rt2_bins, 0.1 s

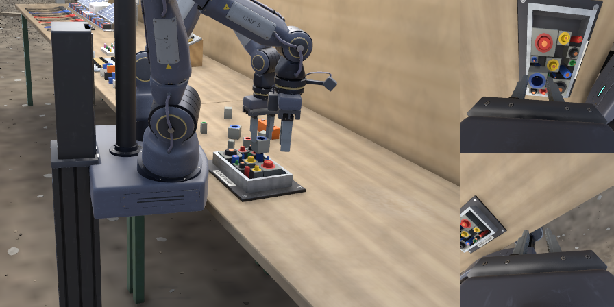R 290 -322 1082, 0 0 -100, -30 -95 0, 33. L 367 52 964, 0 1 -100, -99 -17 0, 38. Base. Camera -195 -1515 1534, 27 90 -35, 96 -27 5

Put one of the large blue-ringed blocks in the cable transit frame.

0 128 128 128 128 128 128 178 128 128 127 127 128 129 189 128 128 128
